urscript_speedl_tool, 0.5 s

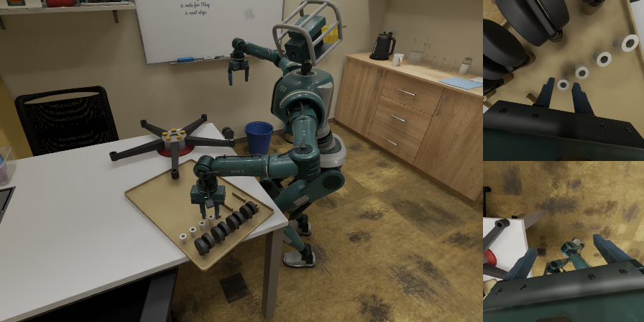R -21 501 1601, -1 100 0, 77 1 63, 110. L -116 689 680, 0 100 1, -100 0 5, 35. Base. Camera 733, 0 56 83, 100 1 0

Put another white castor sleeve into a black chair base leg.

speedl(in_tool([0.000, 0.000, 0.000, 0.00, 0.00, 0.00]), a=5) # right
rq_move(0) # right
speedl(in_tool([-0.001, 0.000, 0.007, 0.00, 0.00, -0.02]), a=5) # left
rq_move(218) # left
set_base([0.000, 0.000, 0.000])
